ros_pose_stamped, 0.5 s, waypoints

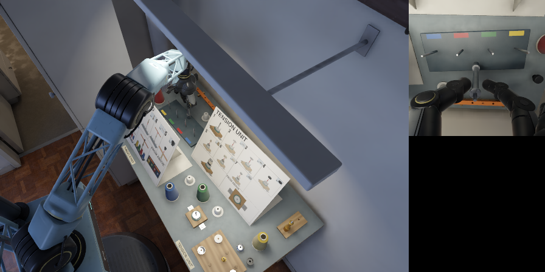R 714 463 957, 0 0 -100, -11 99 0, 19, tips 0 -22 175, 30 125 157, 0 20 178, -30 124 157. Base. Camera 419 -375 1982, 23 51 -83, 90 -44 -2
pose: {position: {x: 0.7142, y: 0.4633, z: 0.9570}, orientation: {x: -0.055, y: 0.999, z: -0.001, w: 0.002}}
gripper: {position: 0.0186}
thumb: {thumb_x: 0.0000, thumb_y: -0.0222, thumb_z: 0.1752}
index: {index_x: 0.0303, index_y: 0.1247, index_z: 0.1567}
middle: {middle_x: 0.0000, middle_y: 0.0198, middle_z: 0.1777}
ring: {ring_x: -0.0303, ring_y: 0.1244, ring_z: 0.1570}
base: {forward: 0.0000, left: 0.0000, turn_left: 0.000}

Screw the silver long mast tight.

pose: {position: {x: 0.7146, y: 0.4638, z: 0.9573}, orientation: {x: -0.007, y: 1.000, z: -0.001, w: 0.002}}
gripper: {position: 0.0111}
thumb: {thumb_x: 0.0000, thumb_y: -0.0221, thumb_z: 0.1754}
index: {index_x: 0.0303, index_y: 0.1245, index_z: 0.1573}
middle: {middle_x: 0.0000, middle_y: 0.0132, middle_z: 0.1778}
ring: {ring_x: -0.0303, ring_y: 0.1242, ring_z: 0.1570}
